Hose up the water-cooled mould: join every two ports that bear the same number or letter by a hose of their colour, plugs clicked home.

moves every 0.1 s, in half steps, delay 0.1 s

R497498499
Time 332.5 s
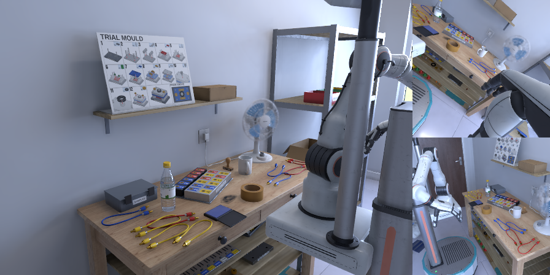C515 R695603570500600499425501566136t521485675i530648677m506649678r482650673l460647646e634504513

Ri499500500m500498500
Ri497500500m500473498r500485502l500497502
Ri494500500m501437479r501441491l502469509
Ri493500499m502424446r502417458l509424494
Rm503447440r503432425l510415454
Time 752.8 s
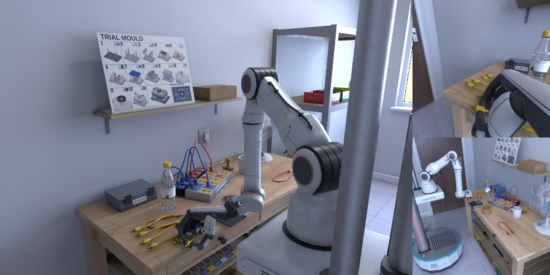C515 R481662489453577457415474546002t524547655i527577656m509563590r486560580l469559573e542521501

R499482498
R500472500
R500468500
R502480499t502509496i501492496m500500499
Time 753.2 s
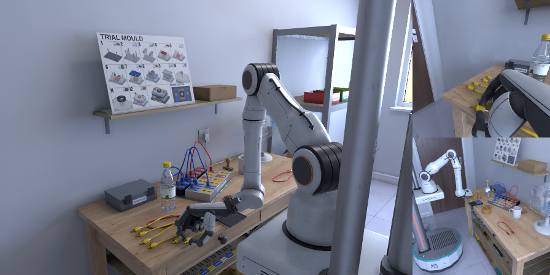C515 R481658489454577457415475546002t524547655i527577656m509564589r486561579l469559572e543517499

R501492497t501506498i500495498
hold
Rt501507497
Ri501494497
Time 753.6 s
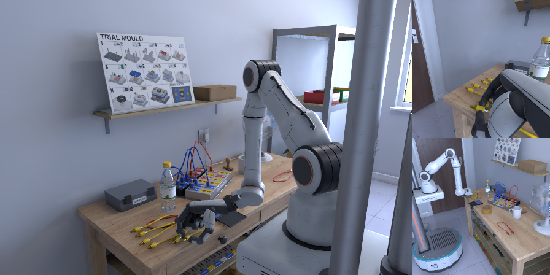C515 R481656489454577457415475546003t524547655i526578657m509564588r486561579l469559572e544515498

hold
R503500501
hold
hold
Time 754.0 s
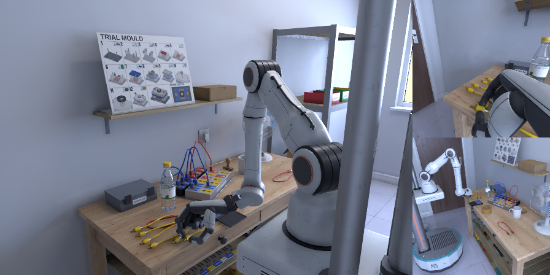C515 R481656489454577456415475546003t524547655i526578657m509564588r486561579l469559572e544515498

hold
R501482502t501510496i502490495m500500502r500499501l500500501
R500462504t502515493i503486492
R500446509t502518492i503484490m500500501
R500440512t503521490i504481488r499501499l501500500
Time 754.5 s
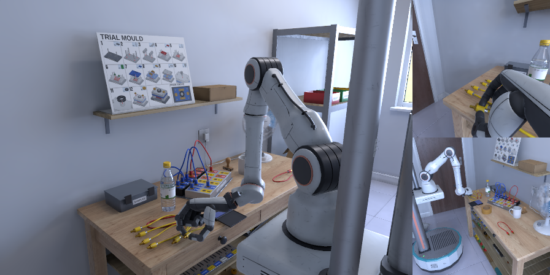C515 R481652490453577457415475546002t524547655i526578657m509564590r486560580l469559573e545512496

R498438517t503523489i501479487
R497438520t505525487i499477484m500500499l501500499
R498438522500500500500t506528485i505474482
R498438522t506531483i506472480
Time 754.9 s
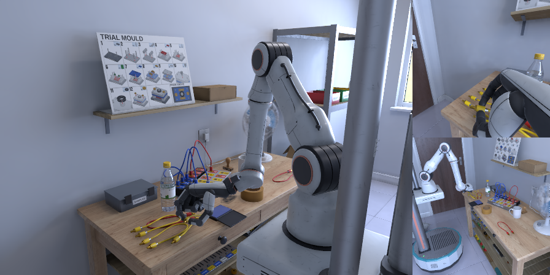C515 R480639493454577457415475546001t523548654i527577656m509564590r485561580l469559573e549501487

R497438524
R497440524502502499500t506531483
R497440524
R497438524
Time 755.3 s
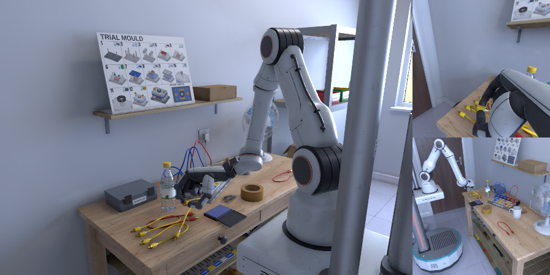C515 R480626499454578458415475547001t523548654i526577656m509564589r485561580l469559572e554492477

R497438527
R496440525
R497440524
R497440524
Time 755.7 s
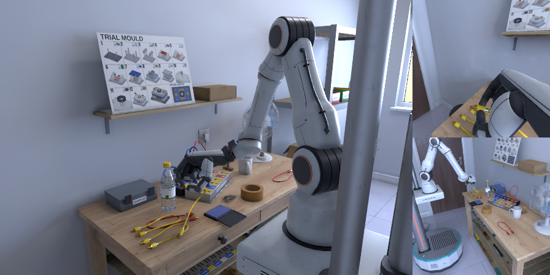C515 R479613505454578458415476547001t523548654i526577656m509564589r485561580l469559572e558487468

R497440524
R497438524
R496438523501500502500
R496438523
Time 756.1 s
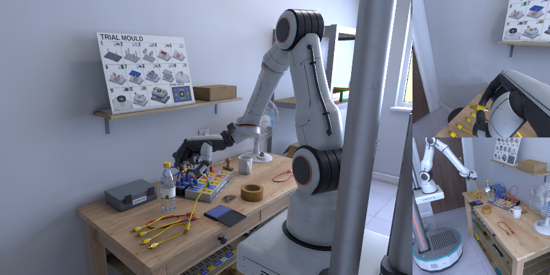C515 R478600510454578458415476547001t523548654i526577656m509564589r485561580l469559572e561483461

R497438520
R498436522
R499438519
R498440517
